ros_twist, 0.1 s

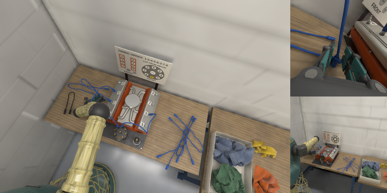R 855 -84 53, 78 -52 -34, -46 -85 26, 30. Base. Camera 368 -474 1303, 40 -2 -91, 10 -99 6

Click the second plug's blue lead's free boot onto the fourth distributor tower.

twist: {linear: {x: -0.006, y: 0.001, z: -0.004}, angular: {x: 0.00, y: 0.00, z: 0.00}}
gripper: {position: 0.000}
cmd_vel: {linear: {x: 0.000, y: 0.000}, angular: {z: 0.00}}
